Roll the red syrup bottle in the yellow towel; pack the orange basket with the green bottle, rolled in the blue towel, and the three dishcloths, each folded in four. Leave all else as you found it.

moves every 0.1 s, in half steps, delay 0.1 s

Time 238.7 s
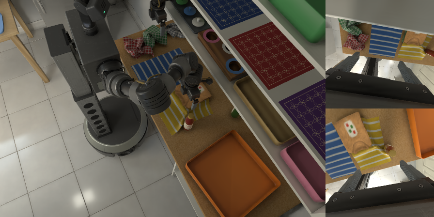C564 R534765394500600500539500408110e492679349 L495740488500600500539500408110e441659530

hold
B500500498
B500500494
B500500487
B500500480
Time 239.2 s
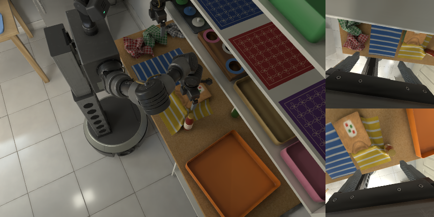C564 R533765392500600500537500407110e491679348 L496740486500600500537500407110e443659529

R500500497 B500500473
B500500467
B500500461
R498500499 B500500455
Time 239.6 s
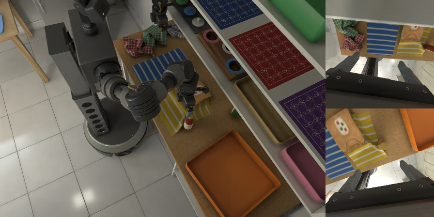C564 R527765380500600500529500404110e480679341 L498740478500600500529500404110e449659525

B500500449
L498500499 B500500443
B500500438
R498498499 B500500433
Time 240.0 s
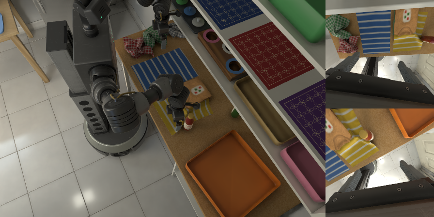C564 R515765364500600500515500401110e467679332 L500740464500600500515500401110e457659520

B500500431
L500498500 B500500426
R499500502 L500498500 B500500422
B500500419
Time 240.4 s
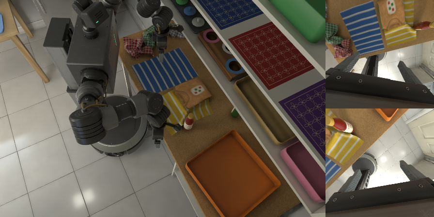C564 R494765343500600500494500400110e440679322 L500740444500600500495500400110e468659508

R498500499 B500500416
B500500415
B500500413
L499500502 B500500411
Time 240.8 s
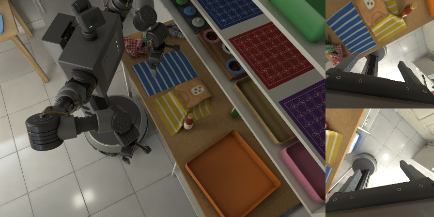C564 R459765323500600500467500405110e398679318 L493739418500600500468500405110e481659486

B500500411
B500500411
B500500412
B500500412
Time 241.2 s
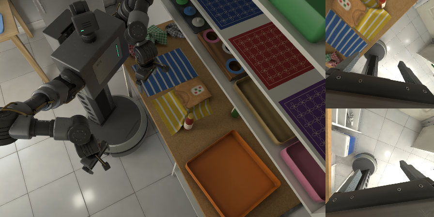C564 R423765313500600500444500417110e363679324 L480740397500600500445500417110e486659465

B500500413
B500500416
B500500418
B500500421
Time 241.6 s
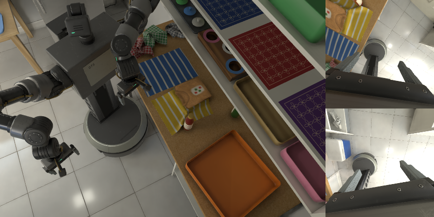C564 R388765313500600500426500433110e332679337 L463740380500600500426500433110e485659445

B500500424
B500500429
B500500432
B500500437
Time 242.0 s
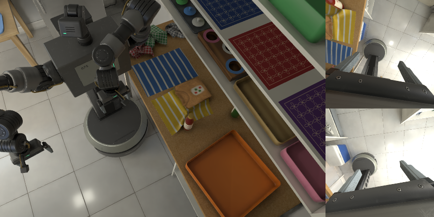C564 R358765319500600500413500450110e309679355 L446740369500600500414500450110e481659428

B500500442
R502500501 L502500501 B500500448
B500500453
B500500459
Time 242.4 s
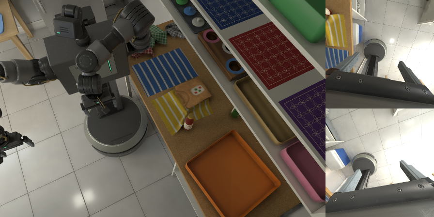C564 R340765327500600500407500463110e297679368 L433740364500600500407500462110e477659419

R503498500 B500500465
B500500471
L503500500 B500500478
R503500500 B500500485
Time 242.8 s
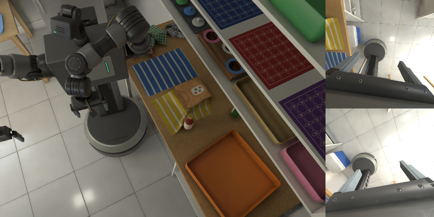C564 R327765334500600500404500472110e288679379 L424740362500600500404500472110e473659411

L504500501 B500500492
B502500497
B507500500
B516500500
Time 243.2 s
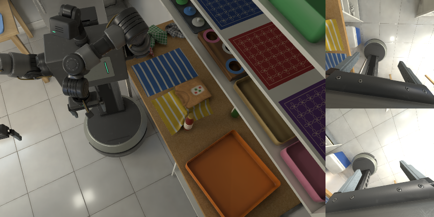C564 R325765335500600500403500474110e287679382 L423739361500600500404500474110e472659408

B526500500
B536500500
B545500499
B552500499
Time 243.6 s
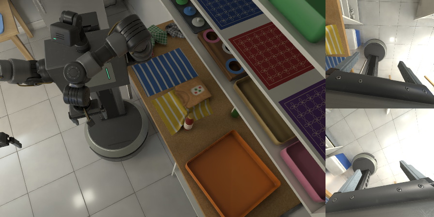C564 R328765324500600499403500474110e289679373 L426739350500600500403500474110e474659400

B558500499
R501500498 B562500499
B568500498
B571500498
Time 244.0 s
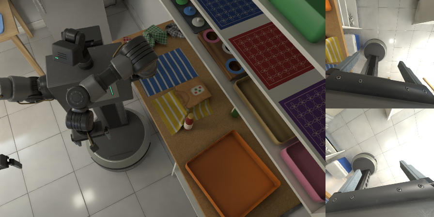C564 R335765297500600500403500474110e297679344 L433739323500600500403500474110e482659370

B573500498
B573500499
B571500499
B570500499
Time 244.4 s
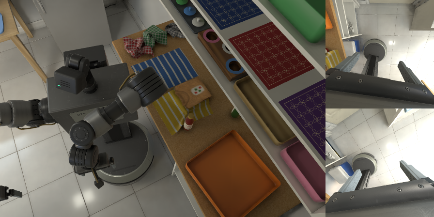C564 R342765271500600500403500475110e302679323 L440740296500600500403500474110e488659348

B565500498
B559500498
B554500499
B548500499
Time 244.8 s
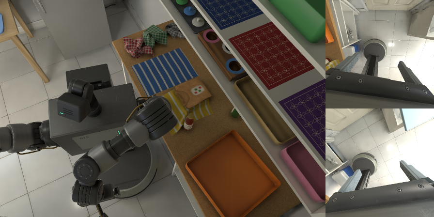C564 R349765243500600500403500475110e310679291 L447740268500600500403500475110e496659315

B539500499
B530500499
B521500500
B512500500
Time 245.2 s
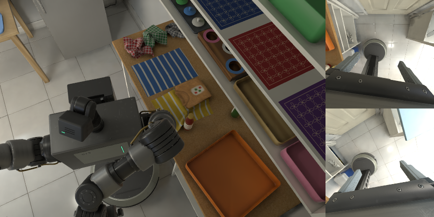C564 R352765231500600500403500475110e313679280 L450740255500600500403500475110e499659304

B504500502
B500500506
B499500513
B500500520
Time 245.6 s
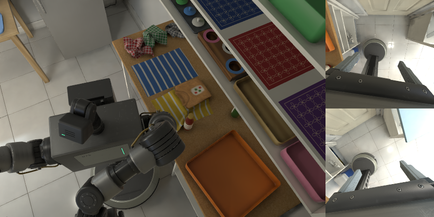C564 R354765228500600500404500474110e315679275 L451739255500600500404500474110e500659302

B500500527
B500500533
R503500500 B500500540
B500500545
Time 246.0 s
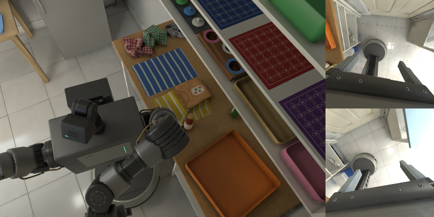C564 R365765221500600500406500465110e322679265 L460740256500600500406500465110e504659309

B500500552
R503500500 B500500556
L504500501 B500500561
B500500567
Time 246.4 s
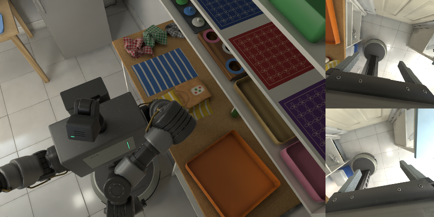C564 R383765213500600500412500453110e333679253 L472740261500600500412500453110e508659317

R502498501 B500500572
B500500576
B500500578
B500500581
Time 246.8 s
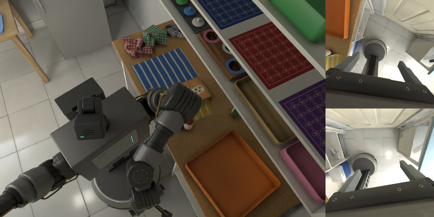C564 R413765206500600500424500435110e355679235 L490740271500600500424500435110e514659333

B499500584
B499500587
R502500501 B500500588
B501500588
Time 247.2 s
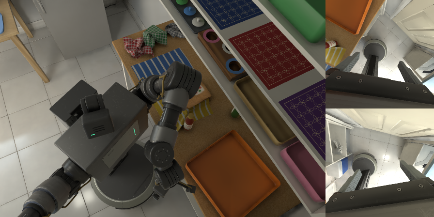C564 R448765206500600500442500419110e384679219 L507740288500600500442500419110e515659353

B500500589
B500500588
B500500590
B500500586
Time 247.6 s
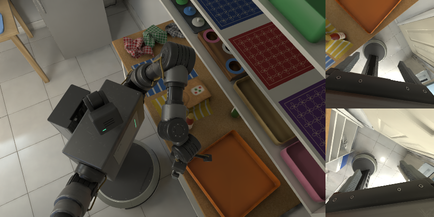C564 R485765214500600500464500407110e419679211 L521740309500600500465500406110e511659374

R499498502 B500500586
B500500584
B500500580
B500500578
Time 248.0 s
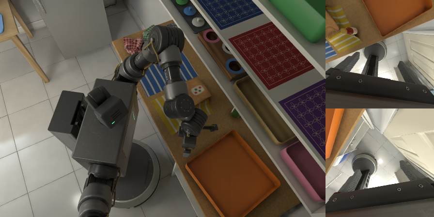C564 R519765234500600500491500400110e461679214 L528740334500600500491500400110e500659397

B500500574
B500500570
B500500563
R498500499 B500500560
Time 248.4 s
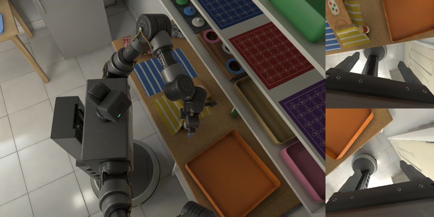C564 R541765254500600500512500401110e488679222 L529740354500600500512500401110e489659410

B500500554
B500500549
R498500499 B500500543
B500500537
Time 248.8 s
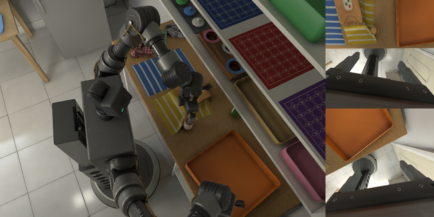C564 R552765269500600500524500403110e503679230 L528740367500600500525500403110e481659416

L500500497 B500500531
R498498499 B500500523
B500500516
R498500496 B500500510
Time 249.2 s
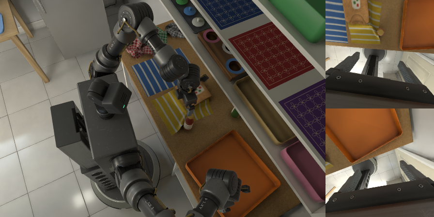C564 R559765279500600500533500406110e514679237 L526740375500600500533500406110e474659420

hold
hold
hold
B499500498
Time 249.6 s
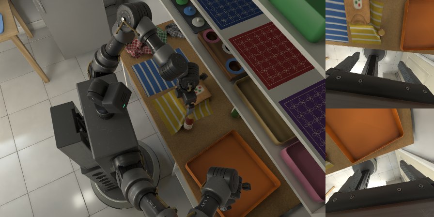C564 R559765280500600500534500406110e515679238 L526740375500600500534500406110e474659420

B493500490
B484500476
R495498496 L495498496 B473501460
R489496492 B465502447
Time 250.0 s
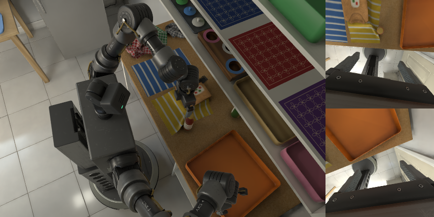C564 R550765271500600500528500404110e502679231 L523740369500600500528500404110e473659416

R489498492 B457502436
B452503431
L497500500 B449503426
B449504425
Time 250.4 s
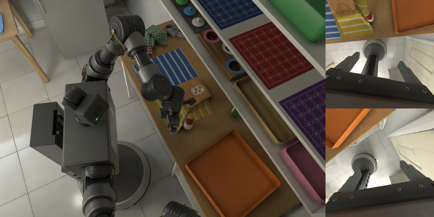C564 R518765247500600500511500401110e471679218 L507740348500600500511500401110e468659406

R499498502 B450503427
B455503434
B461502444
L506500505 B469502455
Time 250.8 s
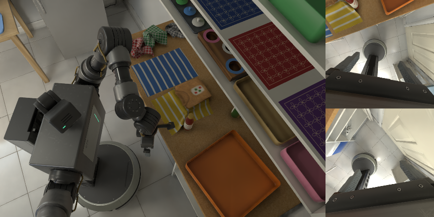C564 R471765225501600500489500401110e413679207 L483739325501600500489500401110e457659389

R508500506 B479501470
R509500504 L508502506 B490501485
R510502503
R510502503
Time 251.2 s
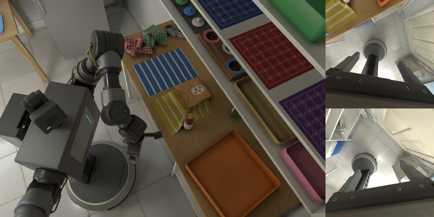C564 R458765222501600500483500401110e400679207 L476739322501600500483500401110e454659386

hold
hold
hold
hold
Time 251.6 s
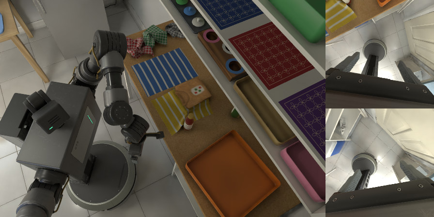C564 R460765222500600500483500401110e401679207 L477740322500600500483500401110e454659386

hold
hold
L502500501
hold
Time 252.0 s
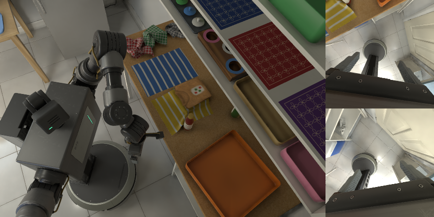C564 R460765222500600500483500401110e400679207 L477740322500600500483500401110e454659386

hold
hold
R498498499
R497494498501502498500
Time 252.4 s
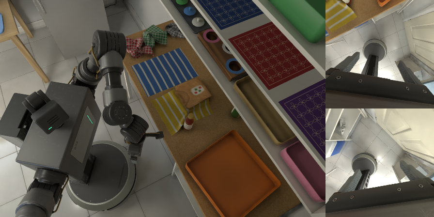C564 R460765222500600500483500401110e400679207 L477740322500600500483500401110e454659386

R494492495502504497500
R490490493504506495500e475500496
R487490490505506496500e472500497
R487488490505506496500e468502496
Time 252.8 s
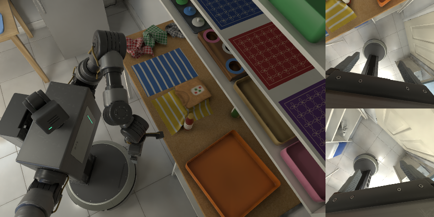C564 R458763221503600502480503402110e396679206 L477740322500600500483500401110e455659386

R487486490506508495500e465506494
R484484491508508493500e458508493 L500500500
R481484488510510493500e453510492
R478484489510510493500e452512491
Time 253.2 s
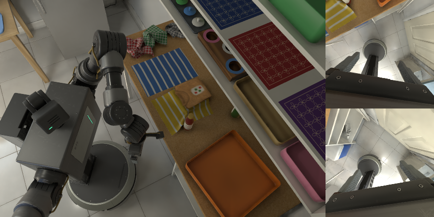C564 R455760219507599507475509404110e387681205 L477740322500600500483500401110e454659386

R478484489512510491500e449516491
R479484492512508491500e447520490
R479486494514508491500e446526489
R478486496517508490500e446528489
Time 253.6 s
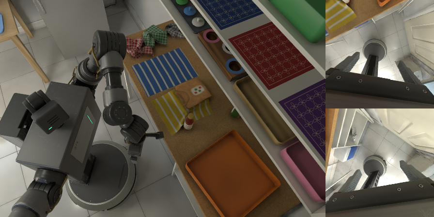C564 R451757217513598514470518406110e379684203 L477740322500600500483500401110e454659386

R480488497518508489500e444534488
R480488500520506487500e445540486
R480490503520506487500e448544486
R484490505522504487500e450548487
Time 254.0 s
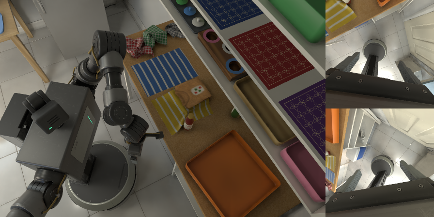C564 R447755217523594527468533411110e368690200 L477740322500600500483500401110e454659386

R486492509522502487500e455552486
R488492513525500486500
R491490516525498486500
R494490518526496485500
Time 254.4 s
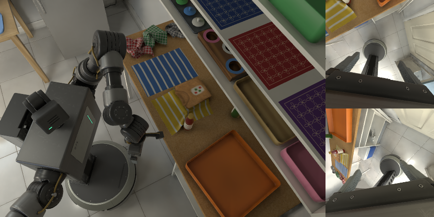C564 R444753218532586541470550419110e358701197 L477740322500600500483500401110e454659386

R497488520525494484500e478566483
R499488524525490484500e486568482
R501486528525488484500e496568482
R504484531525486484500e503566482
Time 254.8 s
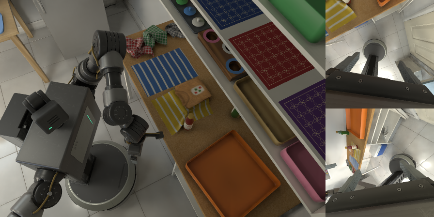C564 R444751223539571559483568429110e353718193 L477740322500600500483500401110e454659386

R506482532524484485500e507562480
R506480535522482484500e513560482
R506476535519480484500e522552484
R507472538518478486500e530550480
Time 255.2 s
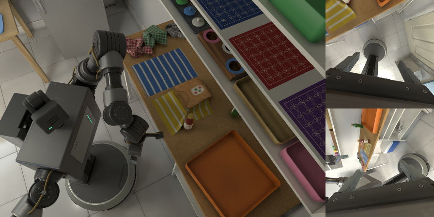C564 R445747230538557573499579439110e355730190 L477740322500600500483500401110e454659386

R506470539518476486500e536544485
R506470539515474486500e540536483
R502468537512474487500e542528487
R502464537510474487500e548522486
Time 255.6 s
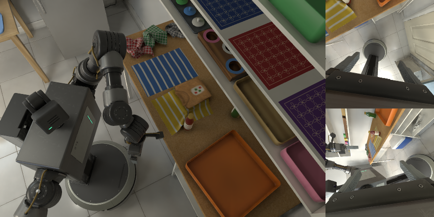C564 R446740238529545585517585449110e363737186 L477740322500600500483500401110e455659386

R501464536508476486500e543518490
R498462536505474486500e544506491
R496464535501474488500e546496489
R502468534498474489500e553486490
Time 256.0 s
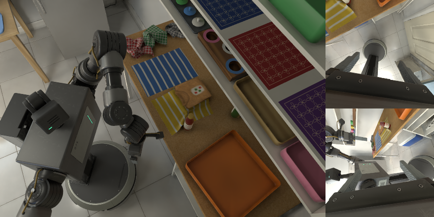C564 R446734244518540590531584456110e370739185 L477740322500600500483500401110e455659386

R518480539492474484500
R545504546482472477500e581458496
R574538548470472470500e596436502
R589566542461474466500
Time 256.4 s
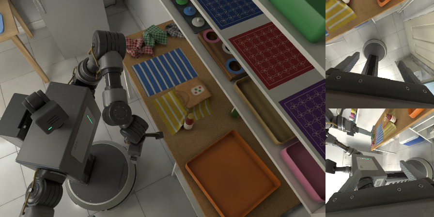C564 R453734253506549587553572456110e388731183 L477740322500600500483500401110e454659386

R589588532455474466500
R577598521453472470500e596440522
R567600508452470471500e588444526
R557598498452466471500e580450530
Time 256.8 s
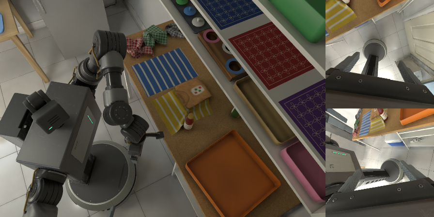C564 R468750258504570572573547450110e403721186 L477740322500600500483500401110e454659386

R549594492454464475500e576458532
R541586486454462478500
R533576482456462482500
R527568478456462485500
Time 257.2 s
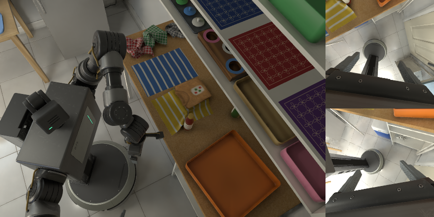C564 R478769255501590544592516464110e422711194 L477740322500600500483500401110e454659386

R524560475461462488500e556474535
R522552474463462490500e549472535
R519540474469466492500
R515532476470468493500
